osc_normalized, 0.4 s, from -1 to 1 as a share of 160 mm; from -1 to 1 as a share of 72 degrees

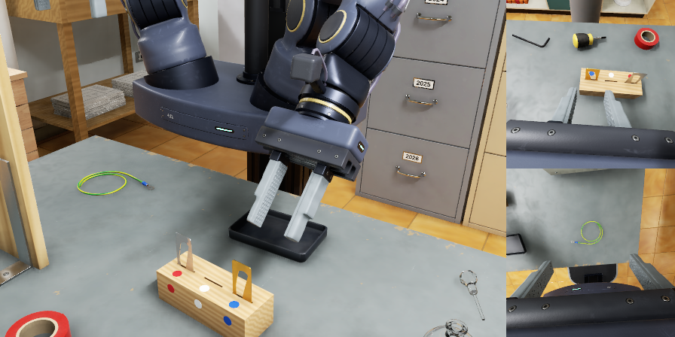R 428 -21 294, 0 0 -100, 0 -100 0, 110. L 506 369 108, 67 -6 -74, -8 -100 0, 39. Camera 912 602 398, -76 -49 -44, -54 84 0

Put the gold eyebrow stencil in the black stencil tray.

[-0.001, 0.003, 0.000, 0.000, 0.000, 0.000, -1.00, 0.039, -0.014, -0.022, 0.002, -0.021, 0.002, 0.29]
